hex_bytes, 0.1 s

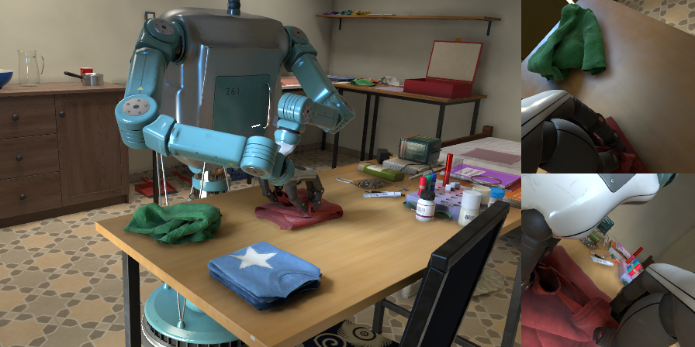R 126 397 1098, 26 94 22, 73 -34 59, 1, tips 15 43 122, 18 59 125, 4 58 124. L 58 396 1179, 26 94 21, 73 -34 60, 0, tips 15 -46 122, 24 -52 125, 3 -54 125. Base. Camera 440, 1 28 96, 100 -4 0

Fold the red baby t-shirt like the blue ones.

7FC7D77FE800800800FFF8008008008008008008008008007FF7D7800800800800FFF800800800800800800800800800800800800
